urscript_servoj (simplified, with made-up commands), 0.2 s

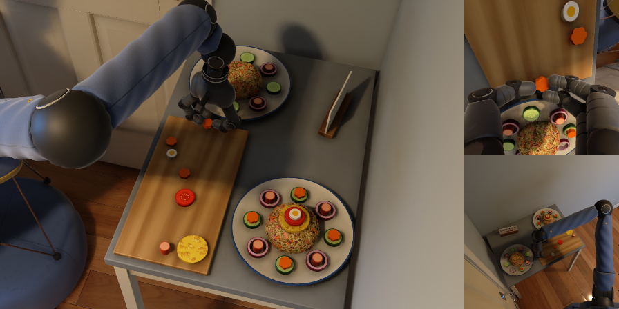R joints -14 128 17 119 -67 36 21, 577 -473 34, -4 10 -99, -44 89 10, 15, tips 0 -21 158, 15 20 160, -15 13 160. Torso joints 388. Base. Camera 54 -1270 1181, 36 48 -80, 81 -58 2
servoj([-0.2476, 2.2326, 0.3007, 2.0806, -1.1698, 0.6339, 0.3594])
rq_move(231)
set_thumb([0.000, -0.021, 0.158])
set_index([0.015, 0.020, 0.160])
set_middle([-0.015, 0.013, 0.160])
set_torso([0.388])
set_base([0.000, 0.000, 0.0000])

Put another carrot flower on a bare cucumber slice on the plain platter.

servoj([-0.3152, 2.2963, 0.3359, 2.0070, -1.1399, 0.6743, 0.2879])
rq_move(235)
set_thumb([0.000, -0.019, 0.158])
set_index([0.015, 0.019, 0.159])
set_middle([-0.015, 0.012, 0.160])
set_base([0.000, 0.000, -0.0002])
